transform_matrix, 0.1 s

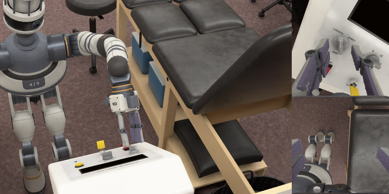R 345 -220 1127, 0 0 -100, 0 -100 0, 120. L 680 235 1094, 65 0 -76, 38 -86 33, 40. Camera 1477 -67 2064, -68 29 -68, 34 94 6
right matrix: 1.000 0.000 0.001 0.345 0.000 -1.000 -0.001 -0.220 0.001 0.001 -1.000 1.127; gripper: 0.120
left matrix: 0.659 0.383 0.648 0.680 0.503 -0.864 0.000 0.235 0.560 0.325 -0.762 1.094; gripper: 0.040

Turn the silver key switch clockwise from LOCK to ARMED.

right matrix: 1.000 0.000 0.000 0.345 0.000 -1.000 0.000 -0.220 0.000 0.000 -1.000 1.127
left matrix: 0.652 0.381 0.655 0.691 0.502 -0.865 0.004 0.235 0.568 0.326 -0.755 1.084; gripper: 0.000
